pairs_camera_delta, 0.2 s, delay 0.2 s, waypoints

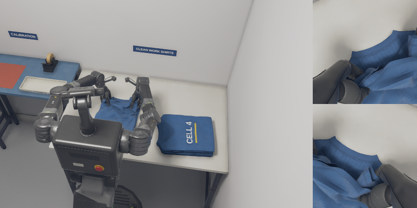R -167 17 2083, -38 91 17, 8 -16 98, 0, tips 15 36 126, 21 51 126, 6 51 127, -13 48 122, -27 49 109. L -323 1 2090, 16 98 14, -7 16 -98, 0, tips 14 -45 122, 24 -54 126, 4 -54 125, -13 -49 122, -28 -51 109. Base. Camera 2444, 4 -65 -76

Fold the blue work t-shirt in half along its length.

R: position x=+0 y=-4 z=+7 rotation rx=+1.1 ry=+0.2 rz=-0.1 thumb thumb_x=+2 thumb_y=+22 thumb_z=-9 index index_x=+0 index_y=-9 index_z=-4 middle middle_x=-1 middle_y=-5 middle_z=-4 ring ring_x=+0 ring_y=+3 ring_z=+0 little little_x=-1 little_y=+3 little_z=+0 | L: position x=+1 y=-4 z=+7 rotation rx=+1.1 ry=+0.2 rz=-0.1 thumb thumb_x=+2 thumb_y=-10 thumb_z=-4 index index_x=-4 index_y=+8 index_z=-4 middle middle_x=+1 middle_y=+3 middle_z=-2 ring ring_x=+0 ring_y=-4 ring_z=+0 little little_x=+0 little_y=-4 little_z=+0 | base forward=+0 left=+0 turn_left=+0.0
